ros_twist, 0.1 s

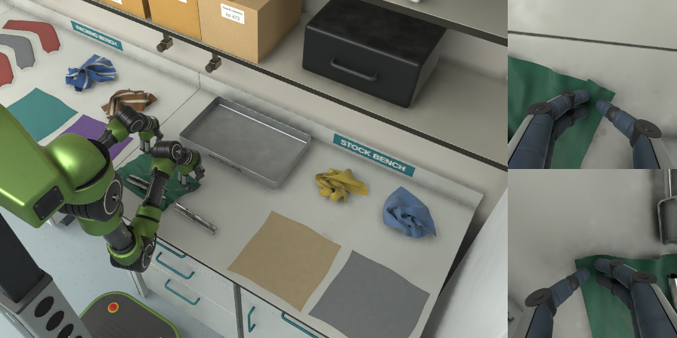R 524 -112 18, 0 0 -100, -96 27 0, 7, tips 0 -12 146, 12 12 147, -12 12 146. L 575 112 17, 0 0 -100, 100 1 0, 8, tips 0 13 145, 12 -12 146, -12 -11 146. Base. Camera -282 -909 1437, 53 35 -77, 54 -84 -1

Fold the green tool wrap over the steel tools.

right_twist: {linear: {x: 0.004, y: 0.000, z: -0.001}, angular: {x: 0.00, y: 0.00, z: 0.00}}
right_gripper: {position: 0.008}
right_thumb: {thumb_x: 0.000, thumb_y: 0.000, thumb_z: 0.000}
right_index: {index_x: 0.000, index_y: 0.000, index_z: 0.000}
right_middle: {middle_x: 0.000, middle_y: 0.000, middle_z: 0.000}
left_twist: {linear: {x: 0.000, y: 0.000, z: 0.000}, angular: {x: 0.00, y: 0.00, z: 0.00}}
left_gripper: {position: 0.009}
left_thumb: {thumb_x: 0.000, thumb_y: 0.000, thumb_z: 0.000}
left_index: {index_x: 0.000, index_y: 0.000, index_z: 0.000}
left_middle: {middle_x: 0.000, middle_y: 0.000, middle_z: 0.000}
cmd_vel: {linear: {x: 0.000, y: 0.000}, angular: {z: 0.00}}
